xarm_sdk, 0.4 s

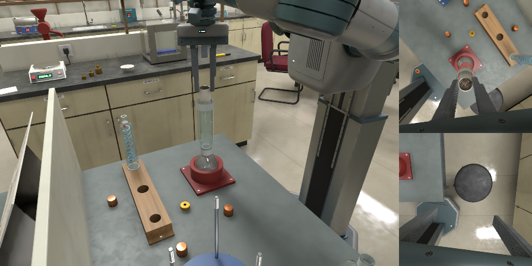R 419 -312 1136, 0 0 -100, 0 -100 0, 128. L 520 81 1126, 0 0 -100, 94 -35 0, 32. Base. Camera 727 760 1381, -23 -84 -50, -96 28 -3
right.set_servo_cartesian([419.2, -311.8, 1136.4, -179.9, 0.1, 0.0])
right.set_gripper_position(850)
left.set_servo_cartesian([520.2, 81.0, 1126.5, -179.7, 0.1, 69.3])
left.set_gripper_position(213)
base.move(0.0, 0.0, 0.0)

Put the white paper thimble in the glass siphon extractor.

right.set_servo_cartesian([419.1, -311.8, 1136.3, -179.9, 0.1, 0.0])
left.set_servo_cartesian([520.4, 81.5, 1098.8, -179.8, 0.2, 69.3])
left.set_gripper_position(187)
